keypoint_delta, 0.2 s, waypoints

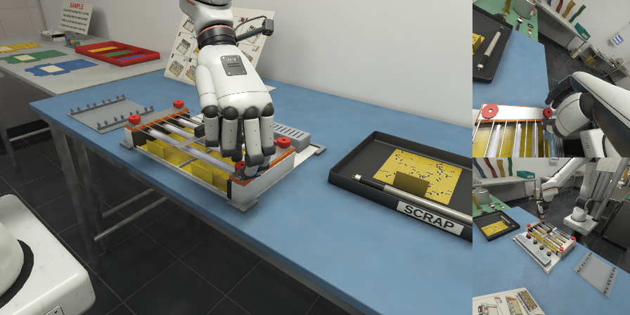R 17 292 489, -2 100 0, 38 0 -93, 35, tips 21 38 176, 34 94 178, 9 95 178, -14 57 94, -30 56 84. Base. Camera 380, 1 50 86, 100 -1 0

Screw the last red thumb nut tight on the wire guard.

R498499500486501484518501517t500500500m500499500r500500500l500500500 B500500500
